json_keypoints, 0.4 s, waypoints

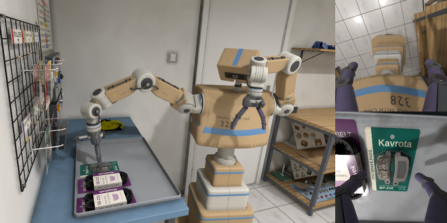R 233 -702 50, -2 12 -99, -98 -21 0, 94, tips 0 -56 146, 0 55 147. L 281 -42 238, 0 0 -100, 0 -100 0, 126, tips 0 75 146, 0 -74 147. Base. Camera 1189 -555 566, -95 15 -28, 13 99 7
{"right": {"points": [235.8, -716.4, 168.9, 288.4, -690.0, 49.8, 177.1, -714.4, 49.7], "thumb": [0.0, -55.5, 146.3], "index": [0.0, 55.0, 147.2]}, "left": {"points": [281.3, -42.1, 357.6, 281.0, -115.0, 237.5, 281.1, 31.1, 237.7], "thumb": [0.0, 74.6, 146.0], "index": [0.0, -74.1, 146.5]}, "base": [0.0, 0.0, 0.000]}

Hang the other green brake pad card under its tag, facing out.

{"right": {"points": [234.8, -714.5, 141.7, 287.8, -688.0, 22.7, 176.0, -712.6, 22.5], "thumb": [0.0, -55.6, 146.3], "index": [0.0, 55.3, 147.2]}, "left": {"points": [281.2, -42.6, 357.6, 281.0, -115.3, 237.4, 281.1, 30.8, 237.8]}}
